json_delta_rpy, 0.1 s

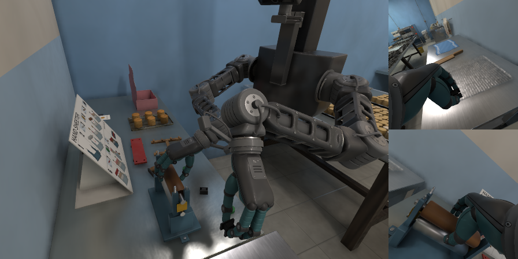R 686 56 143, 32 -12 -94, 90 -25 34, 57, tips 14 10 124, 23 82 126, 7 83 126, -10 42 62. L 722 332 239, 27 -8 -96, -26 -97 0, 14, tips 16 -32 124, 23 -62 125, 6 -61 125, -10 -43 55. Base. Camera 949 498 588, -54 -69 -48, -80 61 3

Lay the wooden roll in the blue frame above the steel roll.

{"right": {"position": {"x": -1.1, "y": 0.3, "z": 3.4}, "grip": 0.58}, "left": {"grip": 0.00}}
